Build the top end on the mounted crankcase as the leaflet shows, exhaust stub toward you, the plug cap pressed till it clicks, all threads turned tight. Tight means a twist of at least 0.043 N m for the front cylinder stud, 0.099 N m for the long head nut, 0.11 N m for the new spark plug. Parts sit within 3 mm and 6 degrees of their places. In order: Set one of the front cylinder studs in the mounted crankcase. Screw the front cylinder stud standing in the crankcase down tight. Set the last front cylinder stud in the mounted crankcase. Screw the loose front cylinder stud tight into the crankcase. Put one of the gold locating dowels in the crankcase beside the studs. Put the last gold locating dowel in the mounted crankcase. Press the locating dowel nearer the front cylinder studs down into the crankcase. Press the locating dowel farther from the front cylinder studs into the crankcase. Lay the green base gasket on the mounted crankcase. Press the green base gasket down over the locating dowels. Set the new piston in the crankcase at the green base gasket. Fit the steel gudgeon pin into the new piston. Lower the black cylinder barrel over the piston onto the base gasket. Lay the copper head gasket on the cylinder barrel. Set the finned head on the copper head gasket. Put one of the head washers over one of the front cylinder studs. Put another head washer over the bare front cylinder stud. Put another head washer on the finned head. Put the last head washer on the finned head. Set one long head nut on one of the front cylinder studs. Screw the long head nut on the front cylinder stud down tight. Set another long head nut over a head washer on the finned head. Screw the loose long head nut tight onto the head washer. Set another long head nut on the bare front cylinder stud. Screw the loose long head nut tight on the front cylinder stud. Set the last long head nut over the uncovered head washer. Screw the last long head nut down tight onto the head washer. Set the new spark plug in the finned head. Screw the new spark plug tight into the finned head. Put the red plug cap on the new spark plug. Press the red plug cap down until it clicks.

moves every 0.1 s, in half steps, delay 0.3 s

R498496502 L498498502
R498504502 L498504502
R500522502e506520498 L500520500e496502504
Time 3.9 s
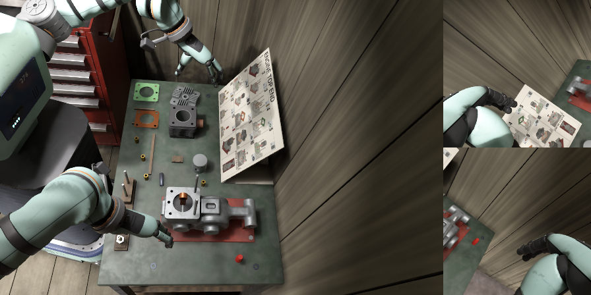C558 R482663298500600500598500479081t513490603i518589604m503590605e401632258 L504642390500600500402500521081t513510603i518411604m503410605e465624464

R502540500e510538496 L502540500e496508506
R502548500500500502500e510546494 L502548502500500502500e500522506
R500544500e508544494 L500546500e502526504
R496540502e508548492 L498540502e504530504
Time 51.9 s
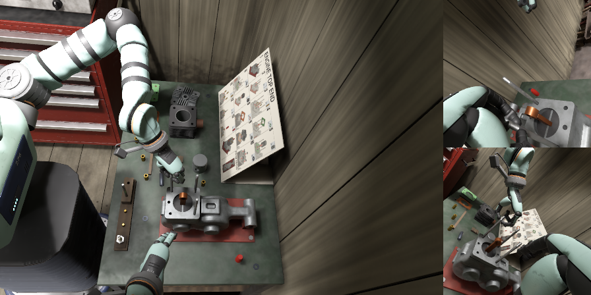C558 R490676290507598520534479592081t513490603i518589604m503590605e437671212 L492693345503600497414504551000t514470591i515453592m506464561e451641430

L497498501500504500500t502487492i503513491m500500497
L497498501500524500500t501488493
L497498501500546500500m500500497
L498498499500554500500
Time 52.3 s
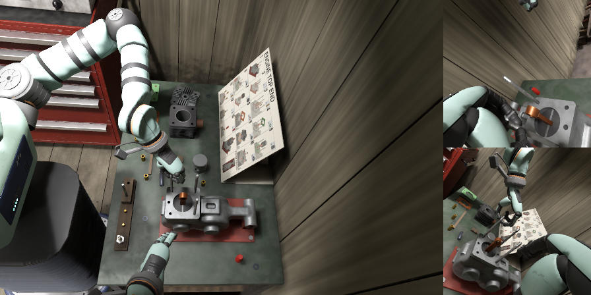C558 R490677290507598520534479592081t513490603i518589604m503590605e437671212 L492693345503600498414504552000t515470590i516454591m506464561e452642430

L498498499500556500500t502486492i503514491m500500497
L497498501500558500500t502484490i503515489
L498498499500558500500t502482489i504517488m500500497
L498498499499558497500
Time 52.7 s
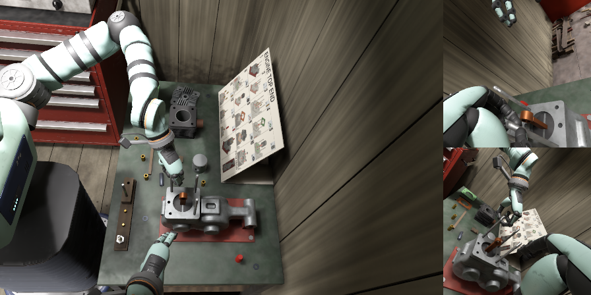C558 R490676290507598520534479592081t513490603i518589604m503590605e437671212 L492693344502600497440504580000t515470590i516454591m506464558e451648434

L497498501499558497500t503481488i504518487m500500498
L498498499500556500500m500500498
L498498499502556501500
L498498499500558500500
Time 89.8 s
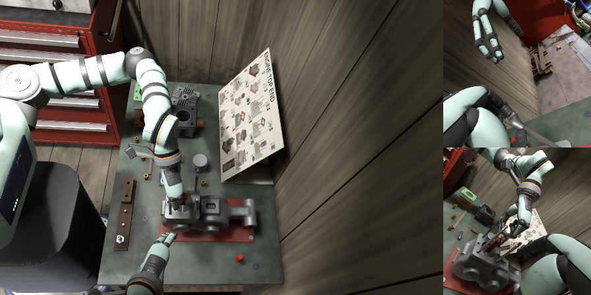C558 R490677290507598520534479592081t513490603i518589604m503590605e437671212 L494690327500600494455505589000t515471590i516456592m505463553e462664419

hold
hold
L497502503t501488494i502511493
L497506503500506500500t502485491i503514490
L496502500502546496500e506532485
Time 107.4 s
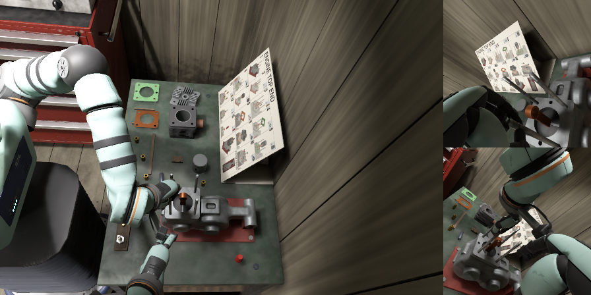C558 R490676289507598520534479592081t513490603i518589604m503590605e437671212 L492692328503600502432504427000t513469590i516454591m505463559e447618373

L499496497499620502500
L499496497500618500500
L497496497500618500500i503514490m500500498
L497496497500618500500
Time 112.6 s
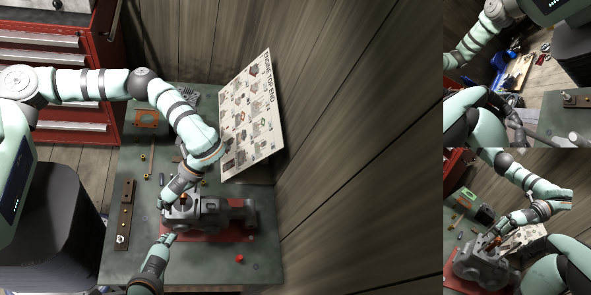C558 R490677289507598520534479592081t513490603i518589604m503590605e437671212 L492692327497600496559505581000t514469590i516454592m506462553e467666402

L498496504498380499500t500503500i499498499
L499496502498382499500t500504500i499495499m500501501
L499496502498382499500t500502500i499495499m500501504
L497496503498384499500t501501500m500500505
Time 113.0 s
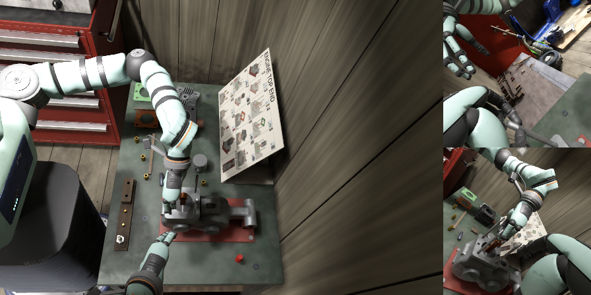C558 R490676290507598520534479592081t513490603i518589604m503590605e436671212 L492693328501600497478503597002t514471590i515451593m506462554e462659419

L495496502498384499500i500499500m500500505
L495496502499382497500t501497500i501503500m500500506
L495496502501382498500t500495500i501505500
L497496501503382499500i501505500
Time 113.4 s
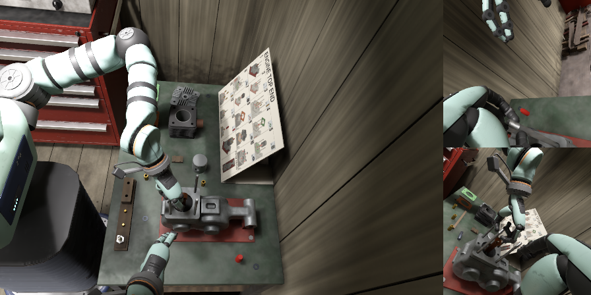C558 R490676290507598520534479592081t513490603i518589604m503590605e437671212 L492693328502600498411503545006t514473590i515446592m506463558e459641413

L497496501503382499500i500505500
L495496502503382499500t500502500i500505500
L495496502503382499500i501505500e451470361
L495496502503398499500t501498498i500503498e449484376
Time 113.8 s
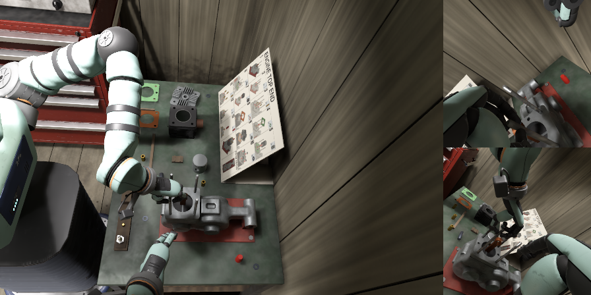C558 R490676289507598520534479592081t513490603i518589604m503590605e437671212 L492693328503600501409503458000t514470591i516452592m506463563e454624387

L497494501500482500500t502491495i502507495m500500498e474484460
L499496502502568501500t502485492i502511491m500500497
L498498506504606502500t502486492i503513490
L498498504502616501500t502488494i501512492m500500497
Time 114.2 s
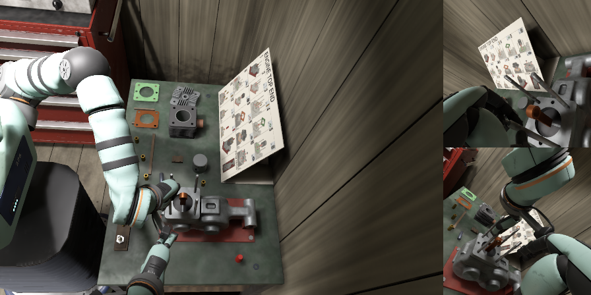C558 R490677289507598520534479591081t513490603i518589604m503589605e437671212 L492692328503600502446504416000t514470590i516454592m506463562e446618368

L499498502499618502500t502487493i502513491m500500497e551560640
L499498502499618502500
L499498502500618500500m500500497
L497498501500618500500
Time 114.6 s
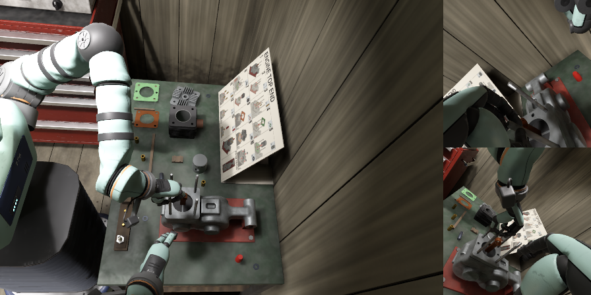C558 R490676290507598520534479592081t513490603i518589604m503590605e437671212 L492693328504600500401504485000t515470590i516454592m506463559e453623394

L497498501500618500500
L497498501498618499500i503513490m500500498
L497498501498618499500
L497498501497618501500
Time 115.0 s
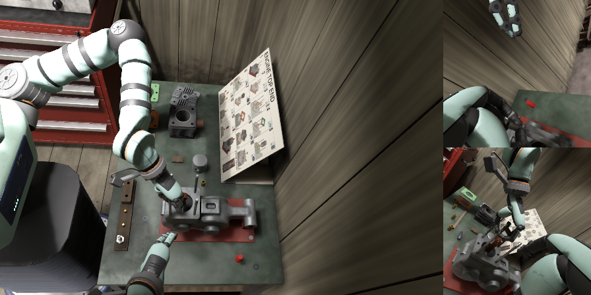C558 R490677290507598520534479592081t513490603i518589604m503590605e437671211 L493693328502600499426503567000t515470590i516454592m506463556e458641416

L497496501497618501500m500500498
L497496501497618501500
L496496500497620501500
L496496500497612501500e522534388
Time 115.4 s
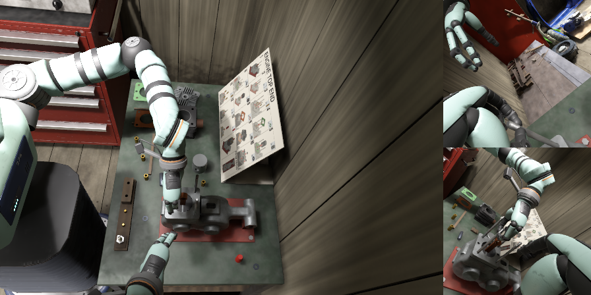C558 R490677289507598520534479592081t513490603i518589604m503590605e437671211 L492693327500600497505503600000t515469590i516454592m506463554e463658416

L496496500497568501500
L497496501500524500500
L497496503
hold
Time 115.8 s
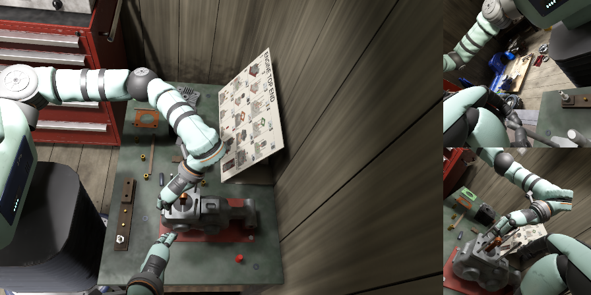C558 R490677289507598520534479592081t513490603i518589604m503590605e437671212 L492693327497600496571505571000t515469590i516454592m506463553e467665398

L497496503500492500500t500490495i502511493
L497498503500452500500t500497498i501504498
L498500504500408500500t500501500i500499500
L499500506500388500500t501501500
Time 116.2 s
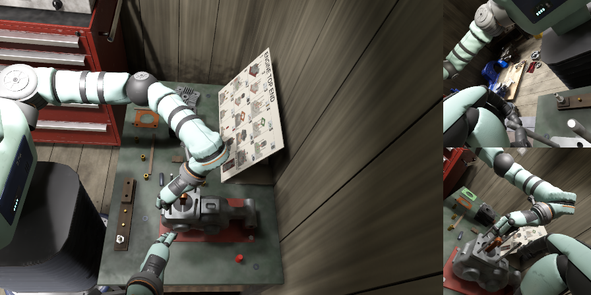C558 R490677289507598520534479592081t513490603i518589604m503590605e437671212 L492693327497600497571504571000t515469590i516454592m506463553e467665398

L499498506498386499500t501502500i499497500
L498498504498386499500t500503500i499497500
L499498502498386499500t500505500i499494499m500500501
L497496503498386499500t500503500i499494499m500501505e485428504
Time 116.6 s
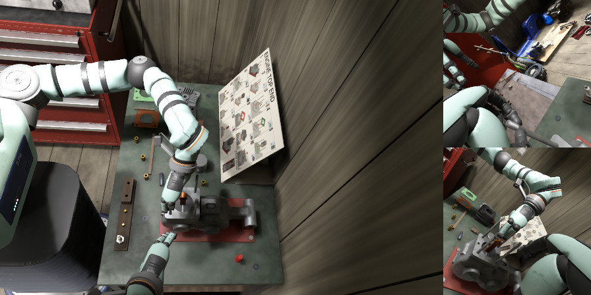C558 R490676290507598520534479592081t513490603i518589604m503590605e436671212 L492693327500600497501503600001t515471590i516452592m506463553e463663416

L497494503498394499500t500496501i500503500m500501509
L497494501498432499500t500496501i501504501
L497496501498476499500t500496500
Lt500496500i501505500
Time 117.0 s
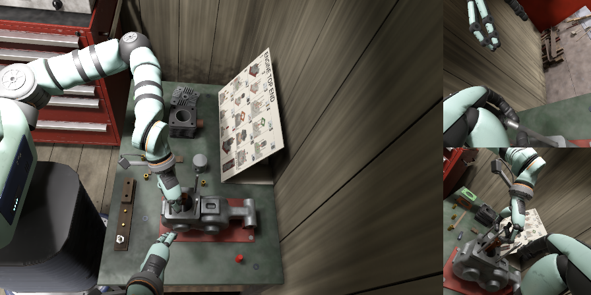C558 R490676290507598520534479592081t513490603i518589604m503590605e436671212 L493693328503600498426504568006t515474590i515447591m506464557e460648418

Li501506500
Lt499502500i500506499
Lt500495496i501506495m500500499
Lt501488492i502512490m500500498
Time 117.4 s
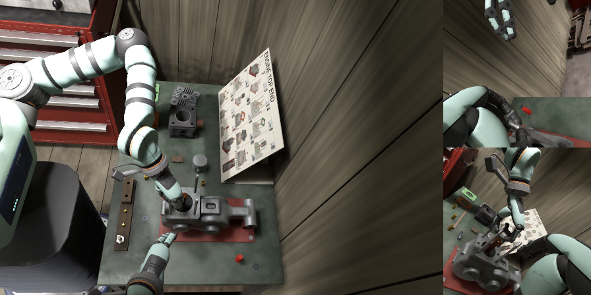C558 R490677290507598520534479592081t513490603i518589604m503590605e437671212 L493693328503600497420504559000t515470591i516453593m506464562e460646417

L497498503500504500500t503481487i504516486m500500497
L497496503500524500500t503483489i504516488
L497496501500546500500t503481488i504517487m500500497
L497496501500554500500
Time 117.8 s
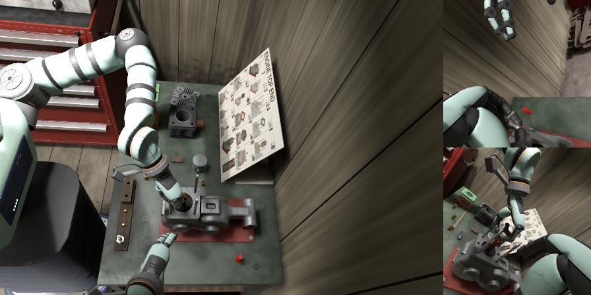C558 R490677289507598520534479592081t513490603i518589604m503590605e437671212 L493693328503600497420504560000t515469590i516454591m506464560e460646417

L497496501500556500500m500500497
L497496501500558500500
L497496501498558499500
L497496501498558499500m500500497
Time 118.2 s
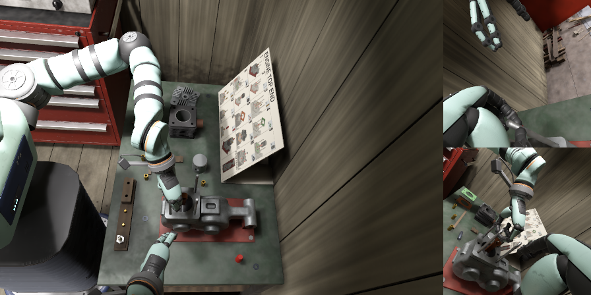C558 R490676290507598520534479592081t513490603i518589604m503590605e436671212 L493693328502600497448504586000t515469590i516454592m506464557e460653420

L497496501501558498500
L496496500501556498500
L496496500500556500500
L497496501500558500500m500499499
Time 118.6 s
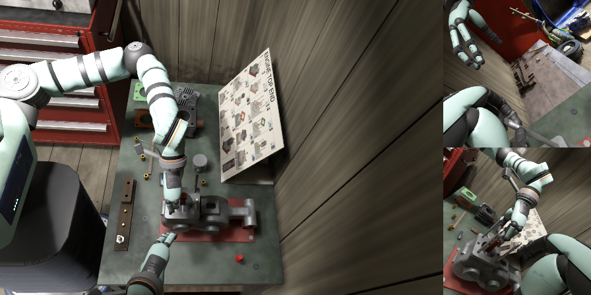C558 R490676290507598520534479592081t513490603i518589604m503590605e436671212 L493693327500600496490504599000t515469590i515454592m506464554e462661418

L496496500501558498500
L495496502501556498500
L495496502500556500500
L495496502500556500500
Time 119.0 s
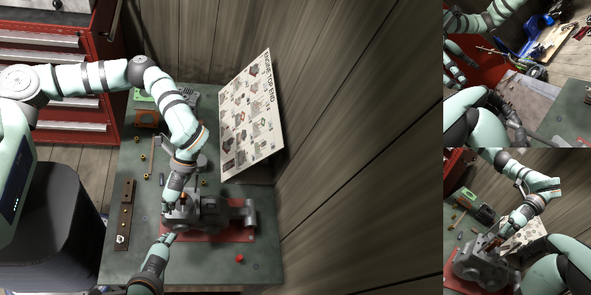C558 R490677290507598520534479592081t513490603i518589604m503590605e436671212 L492693327498600496533504594000t515469590i515454592m506463553e465665410

L495496502501552498500
L495496502501532498500
L497496503
L497496503500502500500
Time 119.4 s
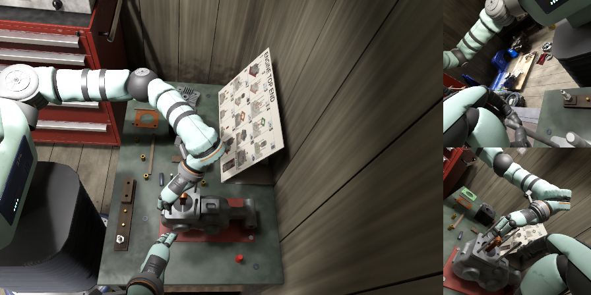C558 R490677289507598520534479592081t513490603i518589604m503590605e436671212 L492693327497600497569505572000t515469590i515454592m506463553e467665399

hold
hold
L497496503503450499500t502486491i503514490
L498496506503402499500t501495497i501505497
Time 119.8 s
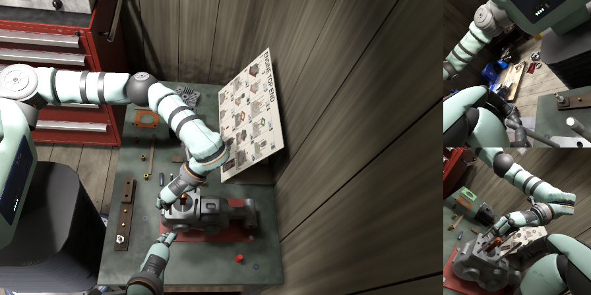C558 R490676290507598520534479592081t513490603i518589604m503590605e436671212 L492693327497600497573505568000t515469590i515454592m506463553e467665397

L497496507498386499500t500501500i500499500
L498496506498384499500
L498496506498384499500t501503500i500498500e476460560
L498496504498384499500t500503500i499498500
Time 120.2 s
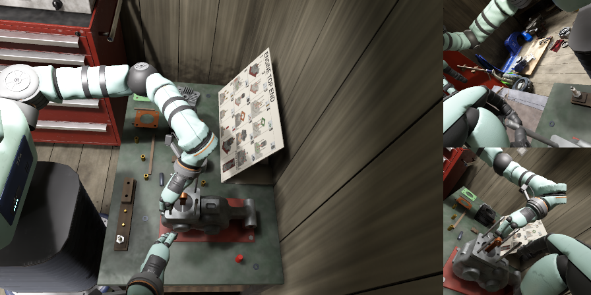C558 R490676290507598520534479592081t513490603i518589604m503590605e436671212 L492693327499600497523503597000t514469590i515453592m506463553e465665412

L498498504498384499500t500506500i499494499m500500502
L498496504498394499500t500496500i500501499m499501510
L497494501497434497500i500501499
Lt500496500i500501500
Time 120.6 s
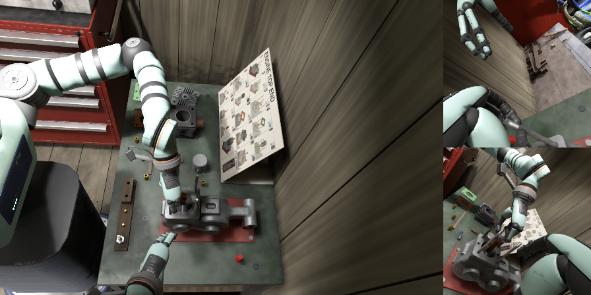C558 R490676290507598520534479592081t513490603i518589604m503590605e436671212 L492693328502600498440503580004t515473590i515450592m506463553e460652420

L498496504500496500500t500497500i500499500
L498498504t501497498i501504498m500499500
Lt501491494i502511494m500500498
Lt502485490i503517490m500500497
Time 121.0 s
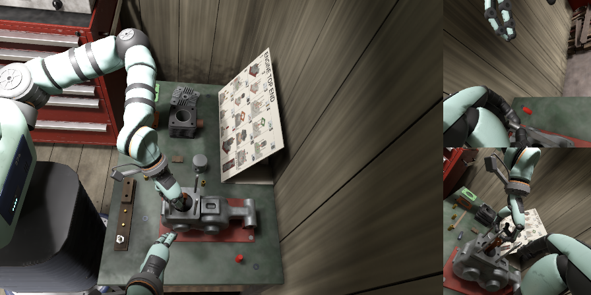C558 R490677290507598520534479592081t513490603i518589604m503590605e437671212 L492693328504600498419504559000t515470591i515449592m505464562e460646417

Lt502484489i503515490
L497496501500504500500t502483489i503516490m500500497
L497496501500524500500
L498496499500546500500t502482488i503516489m500500497
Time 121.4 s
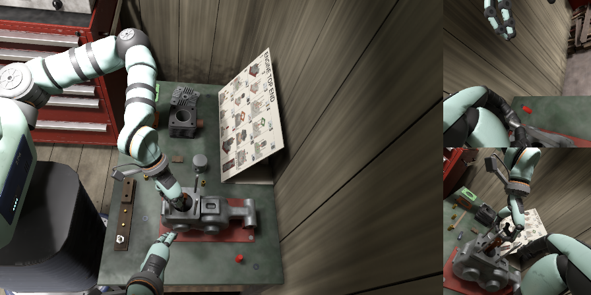C558 R490676290507598520534479592081t513490603i518589604m503590605e436671212 L493693328503600498419504559000t515468590i516453590m505464560e460646417

L498498499500556500500
L496498500498558499500
L496498500498558499500m500500497
L496498498500556500500
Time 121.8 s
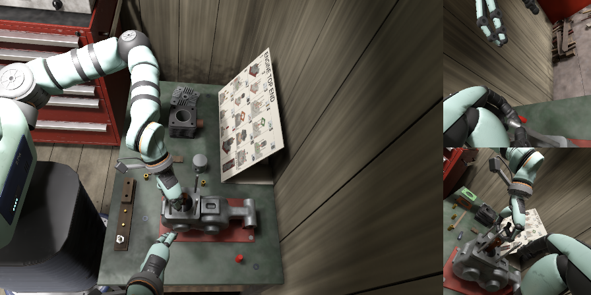C558 R490676290507598520534479592081t513490603i518589604m503590605e436671212 L493693328502600497440504580000t515468590i516453591m505464557e460651420

L496498500500556500500
L496498500500558500500
L496498500501558498500t504483488m500499499
L496498500501558498500
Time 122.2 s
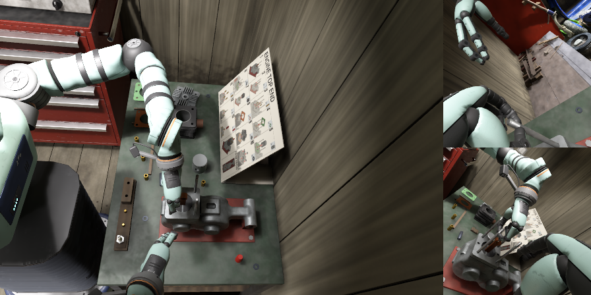C558 R490677290507598520534479592081t513490603i518589604m503590605e436670212 L493693328500600496479504598000t514468590i516453591m505464554e461659420

L496498500500558500500
L495498502500556500500
L493498501501556498500
L493496501501558498500
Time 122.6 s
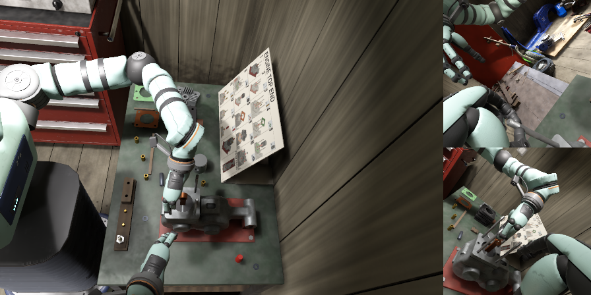C558 R490677289507598520534479592081t513490603i518589604m503590605e436670211 L493693327498600496523505597000t514468590i516453591m505463553e464665412

L493496501501558498500
L493496501501552498500
L494496504501532498500e504504460
L494496504
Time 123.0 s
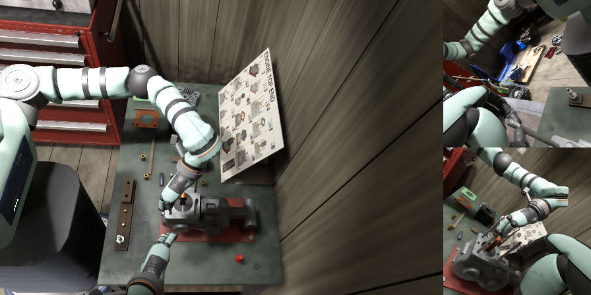C558 R490677289507598520534479592081t513490603i518589604m503590605e436670211 L493693327497600496561505579000t514468590i516453591m505463553e467665401

hold
hold
L494498504503452499500t503486491i502513492
L496498505503402499500t501495498i501505498
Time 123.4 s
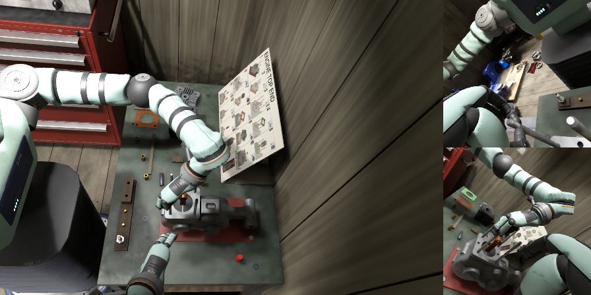C558 R490677289507598520534479592081t513490603i518589604m503590605e436670212 L492693327496600496572505569000t514468590i516453591m505463553e467666397

L495498507501386498500t500501500i500499500
L496498505501384498500i499498500
L498498504498384499500t501502500i499497500
L498496504498384499500t501502500i499497500
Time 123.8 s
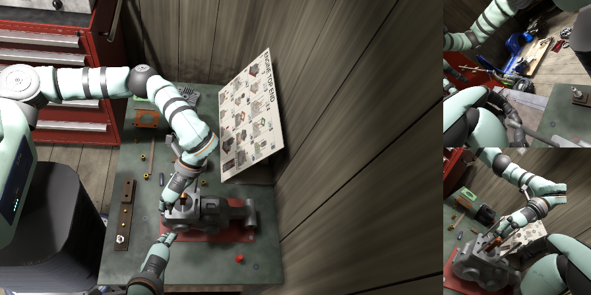C558 R490676290507598520534479592081t513490603i518589604m503590605e436670211 L492693327499600497524503597000t513468590i516453591m505463553e465667411

L498496504498384499500t500505500i499495500m500500501
L497496503498394499500t501497500i500502500m500501509
L497494501496434498500t501495500i501504500
L497494501499476497500t501495500i501504500
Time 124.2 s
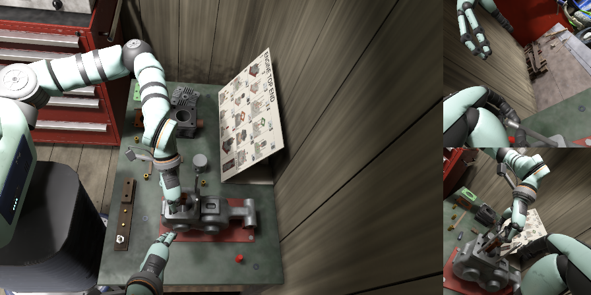C558 R490676290507598520534479592081t513490603i518589604m503590605e436671212 L492693328502600498440503580003t514471590i515449591m505463553e460653420

Lt500501500i500505500
Lt501498498i500503499
L499498502t502490494i502509495m500500499
Lt502483489i503514489m500500497
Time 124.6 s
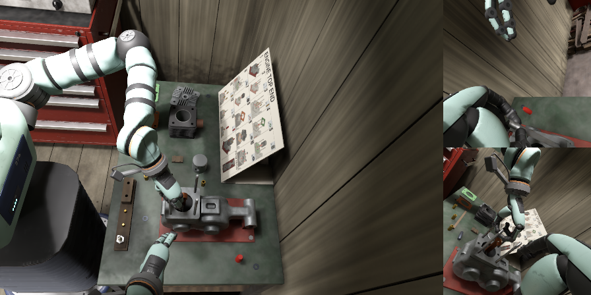C558 R490676290507598520534479592081t513490603i518589604m503590605e437671212 L492693328504600498419504559000t514469591i516452592m505464562e460647417

Lt503481488i503516488
L497496501500504500500m500500497
L497496501500524500500m500500497
L497498501500546500500
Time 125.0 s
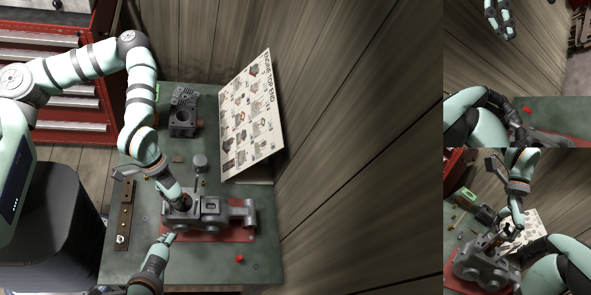C558 R490676290507598520534479592081t513490603i518589604m503590605e436671212 L493693328504600498420504559000t514468590i517453591m505464559e460647417

L497498501500556500500m500500497
L497498501499558502500
L497498501500556500500
L497496501498556499500m500499498
